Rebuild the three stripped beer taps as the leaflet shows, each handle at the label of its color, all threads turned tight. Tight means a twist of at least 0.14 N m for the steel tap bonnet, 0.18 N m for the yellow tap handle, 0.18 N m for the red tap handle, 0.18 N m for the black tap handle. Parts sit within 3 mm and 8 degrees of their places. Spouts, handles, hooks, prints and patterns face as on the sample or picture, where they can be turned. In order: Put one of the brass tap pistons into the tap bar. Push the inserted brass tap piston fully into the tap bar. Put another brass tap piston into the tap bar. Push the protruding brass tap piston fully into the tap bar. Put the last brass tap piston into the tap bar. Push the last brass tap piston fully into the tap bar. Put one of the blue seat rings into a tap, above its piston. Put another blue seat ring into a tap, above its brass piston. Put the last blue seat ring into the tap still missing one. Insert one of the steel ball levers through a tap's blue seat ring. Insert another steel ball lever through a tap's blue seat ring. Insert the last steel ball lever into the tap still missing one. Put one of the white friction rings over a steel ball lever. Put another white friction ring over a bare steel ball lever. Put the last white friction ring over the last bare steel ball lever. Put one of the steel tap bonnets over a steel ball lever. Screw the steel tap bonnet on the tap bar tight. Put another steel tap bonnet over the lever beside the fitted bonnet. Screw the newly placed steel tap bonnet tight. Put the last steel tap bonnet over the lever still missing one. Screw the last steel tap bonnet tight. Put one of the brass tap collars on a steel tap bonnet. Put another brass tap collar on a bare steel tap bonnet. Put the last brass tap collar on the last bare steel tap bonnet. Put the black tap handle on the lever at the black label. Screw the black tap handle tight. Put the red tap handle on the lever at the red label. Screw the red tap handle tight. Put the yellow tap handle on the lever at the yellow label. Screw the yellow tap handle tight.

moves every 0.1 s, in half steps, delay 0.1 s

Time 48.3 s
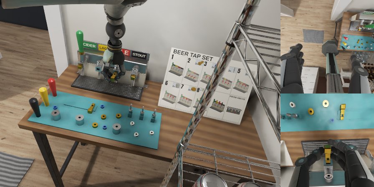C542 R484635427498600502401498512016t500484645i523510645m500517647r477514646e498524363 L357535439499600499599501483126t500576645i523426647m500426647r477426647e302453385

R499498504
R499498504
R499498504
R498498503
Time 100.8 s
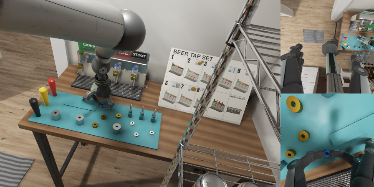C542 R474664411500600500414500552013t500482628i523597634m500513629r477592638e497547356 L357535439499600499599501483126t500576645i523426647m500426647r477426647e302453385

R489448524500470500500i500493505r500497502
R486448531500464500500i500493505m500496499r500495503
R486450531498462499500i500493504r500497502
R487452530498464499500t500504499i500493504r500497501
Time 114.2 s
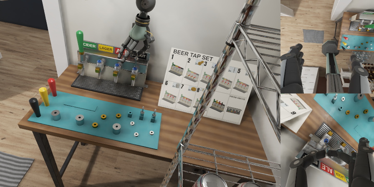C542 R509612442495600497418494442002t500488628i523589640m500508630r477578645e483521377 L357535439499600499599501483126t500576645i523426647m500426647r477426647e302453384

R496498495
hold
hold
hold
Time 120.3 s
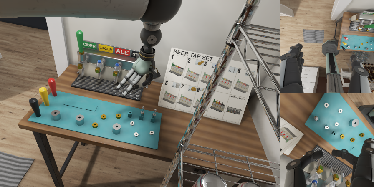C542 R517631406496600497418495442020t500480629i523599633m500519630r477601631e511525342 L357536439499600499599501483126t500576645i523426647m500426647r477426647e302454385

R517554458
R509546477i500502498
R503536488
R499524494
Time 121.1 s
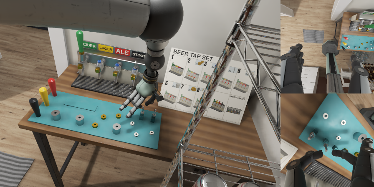C542 R522647396496600497418495442020t500480629i523596635m500519630r477601631e511532338 L357535439499600499599501483126t500576645i523426647m500426647r477426647e302454385

R497496501i500504497
hold
Ri500504496
Ri500504496
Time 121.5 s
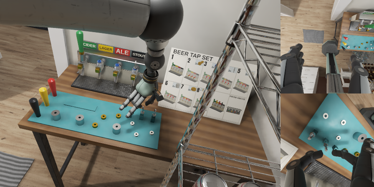C542 R522647396496600497418495442020t500480629i523598634m500519630r477601631e511532339 L357535439499600499599501483126t500576645i523426647m500426647r477426647e302454385

Ri500504496
hold
R500498500
R499498502
Ri500502498
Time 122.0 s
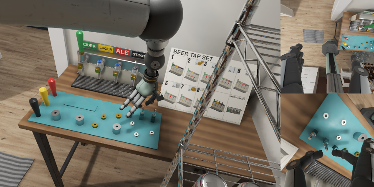C542 R522647396496600497418495442020t500480629i523598633m500519630r477601631e511532339 L357535439499600499599501483126t500576645i523426647m500426647r477426647e302454385

hold
hold
R498512499i500506495
R498528499
R498532499i500506494
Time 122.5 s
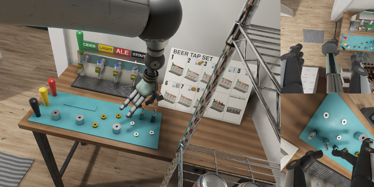C542 R522648397496600497418495442020t500480629i523597634m500519630r477601631e511532340 L357535439499600499599501483126t500576645i523426647m500426647r477426647e302454385

R498522499i500503497
R497510498
R498500496i500503497
hold
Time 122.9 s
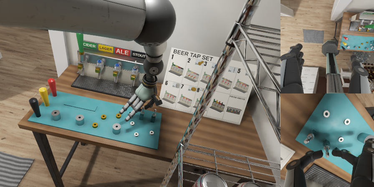C542 R522654397496600497418495442020t500480629i523600631m500519630r477601631e509535342 L357535439499600499599501483126t500576645i523426647m500426647r477426647e302454385

hold
hold
R498498499
hold
hold
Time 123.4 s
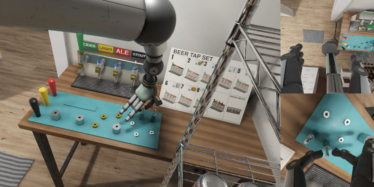C542 R522654397496600497418495442020t500480629i523600631m500519630r477601631e509536342 L357535439499600499599501483126t500576645i523426647m500426647r477426647e302454385

Rt500501500i500502498m500499500r500502498
Rt500505500m500496500
hold
Rm500496500
Rt500503500i500503497m500496500
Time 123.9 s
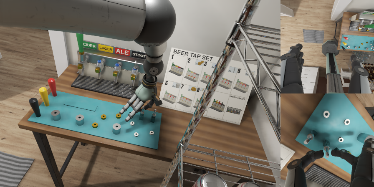C542 R522654397496600497418495442013t500484629i523599632m500515630r477600631e509535342 L357535439499600499599501483126t500576645i523426647m500426647r477426647e302454385

Rt500503500m500496500
Rt500503500m500496500
Rt500503500m500496500
Rt500504500m500496501
Rt500499500m500499500
Rt500502498i500503498m500496497r500501499
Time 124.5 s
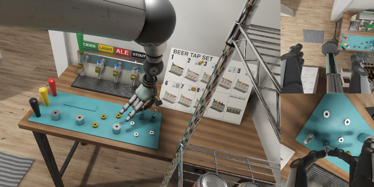C542 R522654397496600497418495442004t500488629i523599633m500510631r477600631e509535342 L357535439499600499599501483126t500576645i523426647m500426647r477426647e302454385

Rt500504496i500499501m500491494r500498502
R497494498t500507495i500496504m500489493r500495504
R497472498t500506496i500493506r500493505
R497448501t500507497i500494505r500493505
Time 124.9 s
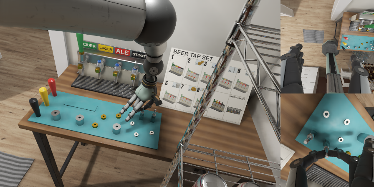C542 R522652397496600497418495442002t500488628i523596635m500508629r477595636e510534341 L357535439499600499599501483126t500576645i523426647m500426647r477426647e302454385

R488430511i500493505r500493505
R473422522m500490495r500493504
R455428542i500497502r500494504
R442436557
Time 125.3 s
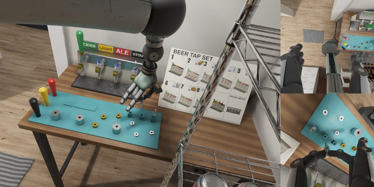C542 R517637402496600498418495442002t500489628i523587641m500509630r477587641e511528340 L357535439499600499599501483126t500576645i523426647m500426647r477426647e302454385

R436442563m500489494r500496502
R437442561r500498501
R437442561
R438442559i500502499r500498501e467470560
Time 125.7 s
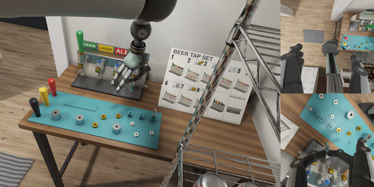C542 R504625416496600497418495442002t500489628i523587642m500509630r477584643e507525349 L357536439499600499599501483126t500576645i523426647m500426647r477426647e302454385

R437440561e459450567
R439442560e455456566
R443448565e449470567
R449460567e441476569
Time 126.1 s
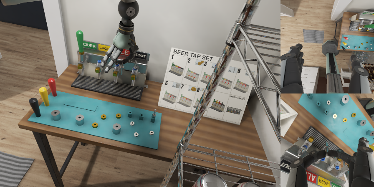C542 R492614428496600497418495442002t500489628i523588641m500509630r477582644e501517359 L357535439499600499599501483126t500576645i523426647m500426647r477426647e302453385

R467476567e434484569
R484494559e436500563
R494504544
R501508527
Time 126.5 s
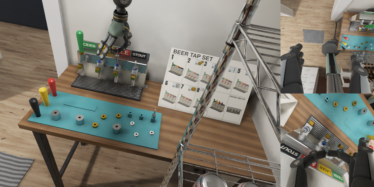C542 R486611443496600497418494442002t500489628i523588640m500509630r477582644e486514375 L356535439499600499599501483126t500576645i523426647m500426647r477426647e302453385

R501504513
hold
hold
hold
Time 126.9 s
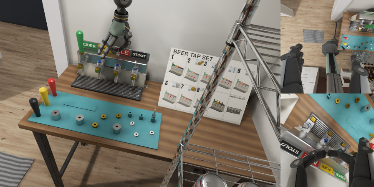C542 R487611445496600497418495442002t500489628i523588640m500509630r477582644e484515377 L357535439499600499599501483126t500576645i523426647m500426647r477426647e302453385

hold
hold
hold
hold
hold
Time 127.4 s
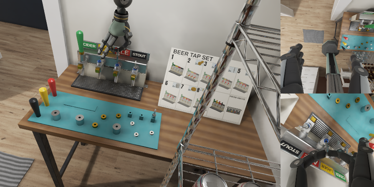C542 R487611445496600497418495442002t500489628i523588640m500509630r477582644e484515377 L357535439499600499599501483126t500576645i523426647m500426647r477426647e302453385

hold
hold
R499498494
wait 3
R498504496
R499510494
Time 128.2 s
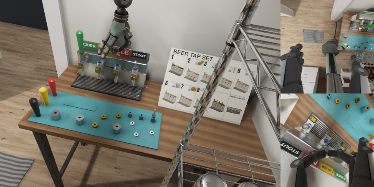C542 R487612445496600497418495442002t500489628i523588640m500509630r477582644e484515377 L357535439499600499599501483126t500576645i523426647m500426647r477426647e302453385

R499512494
R498512496
R497512498
R497510498
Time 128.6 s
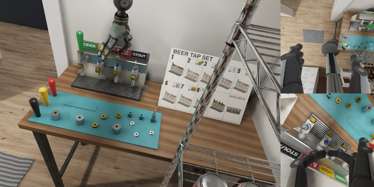C542 R487615445496600497418495442002t500489628i523588640m500509630r477582644e484517377 L357535439499600499599501483126t500576645i523426647m500426647r477426647e302453385

R497510498
R498508496
R498504496
hold
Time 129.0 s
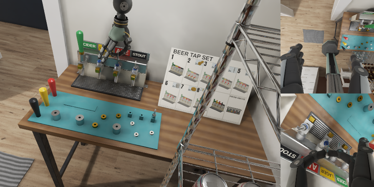C542 R487617445496600497418495442002t500489628i523588640m500509630r477582644e483519377 L357535439499600499599501483126t500576645i523426647m500426647r477426647e302453385

hold
hold
hold
R498510496
R498524496
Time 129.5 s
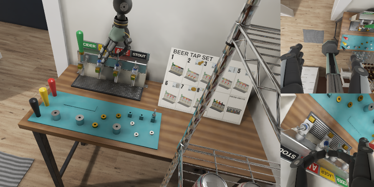C542 R487618445496600497418495442002t500489628i523588640m500509630r477582644e483519377 L357535439499600499599501483126t500576645i523426647m500426647r477426647e302453385

R498524496
R498516496
R498512496
R498510496
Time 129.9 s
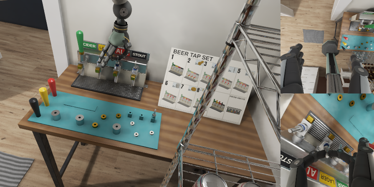C542 R487623445496600497418495442002t500489628i523588640m500509630r477582644e482522378 L357535439499600499599501483126t500576645i523426647m500426647r477426647e302453385

hold
hold
R498500496
hold
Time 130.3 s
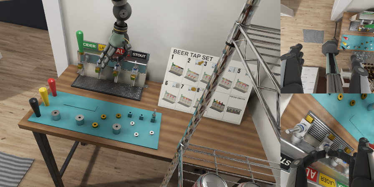C542 R487624445496600497418495442002t500489628i523588640m500509630r477582644e482523378 L357535439499600499599501483126t500576645i523426647m500426647r477426647e302453385

hold
Rt500503499m500494497
Rt500500501m500499500
Rt500499500m500501500
hold
Rt500499500m500501500
Rt500498500
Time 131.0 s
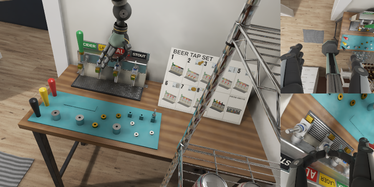C542 R487624445496600497418495442005t500488629i523588640m500510630r477582644e482523378 L357535439499600499599501483126t500576645i523426647m500426647r477426647e302453385

Rt500494500i500501499m500505500r500501499
Rt500491500i500507495m500509500r500511493
Rt500494500i500511492m500507500r500514492
Rt500497500i500511492r500513491
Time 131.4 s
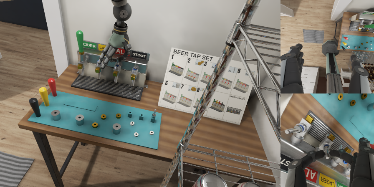C542 R487624445496600497418495442014t500483629i523590639m500514630r477584642e482523378 L357535439499600499599501483126t500576645i523426647m500426647r477426647e302453385

Ri500505495m500501500r500511492
Ri500505496r500508493
hold
Rr500502498
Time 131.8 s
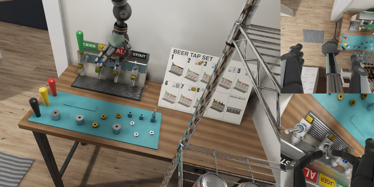C542 R487624445496600497418495442021t500480629i523601631m500518630r477600631e482523378 L357535439499600499599501483126t500576645i523426647m500426647r477426647e302453385

R498484496i500501499r500504496
R496460492r500504496
R496448471
R496452435r500504496
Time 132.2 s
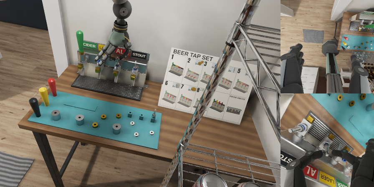C542 R487619444496600497418495442021t500480629i523602629m500518630r477599632e486518375 L357535439499600499599501483126t500576645i523426647m500426647r477426647e302453385

R511472413r500504496
R538496412
R560516422
R570528434r500504496
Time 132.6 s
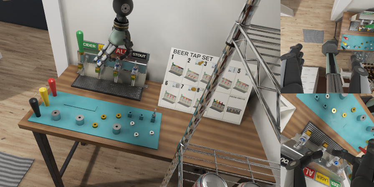C542 R492615427496600498418495442021t500480629i523602629m500518630r477599633e501516359 L357535438499600499599501483126t500576645i523426647m500426647r477426647e302453385

R575534440e529510457
R574532444e523506463
R575530440r500504496
R573530439
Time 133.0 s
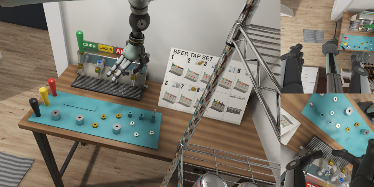C542 R507622416496600497418495442021t500480629i523602629m500518630r477598633e507517351 L357536439499600499599501483126t500576645i523426647m500426647r477426647e302454385

R576532438
R577532441
R572538445r500504496
R563546451
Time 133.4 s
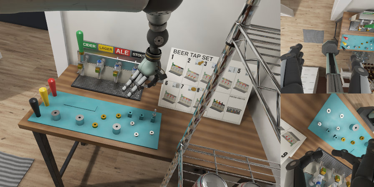C542 R524629403496600497418495442021t500480629i523602629m500518630r477598633e511520342 L357535439499600499599501483126t500576645i523426647m500426647r477426647e302454384

R548554462
R529556476
R512548486r500504496
R503538492
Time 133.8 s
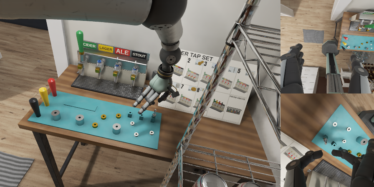C542 R535643394496600497418495442021t500480629i523602629m500518630r477598633e511528341 L357535439499600499599501483126t500576645i523426647m500426647r477426647e302454385

R499520497
R496506499
R497498498r500504496
hold
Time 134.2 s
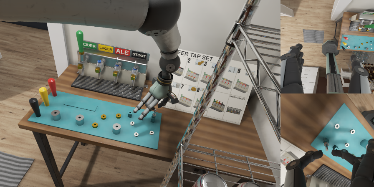C542 R536647394496600497418495442021t500480629i523602629m500518630r477598634e510530342 L357535439499600499599501483126t500576645i523426647m500426647r477426647e302454384

hold
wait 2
Rr500504497
R497496501
hold
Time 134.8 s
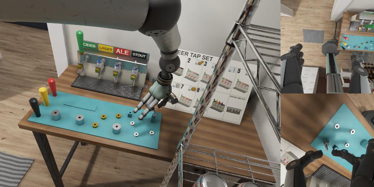C542 R536647394496600497418495442021t500480629i523602629m500518630r477597634e510530342 L357535439499600499599501483126t500576645i523426647m500426647r477426647e302454385

Rr500504496
hold
Rr500504497
R497500498r500503498
R497514498r500503497
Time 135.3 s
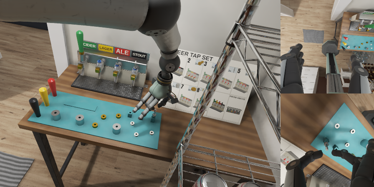C542 R535647394496600497418495442021t500480629i523602629m500518630r477601631e510530342 L357535439499600499599501483126t500576645i523426647m500426647r477426647e302454385

R497528498
R497530498r500502498
R498522499
R498512499
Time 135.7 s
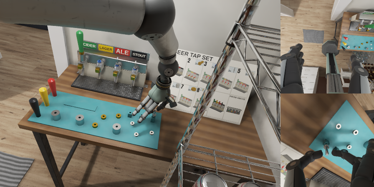C542 R535653394496600497418495442021t500480629i523602629m500518630r477600631e509533344 L357535439499600499599501483126t500576645i523426647m500426647r477426647e302454385

hold
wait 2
R497496498
hold
hold
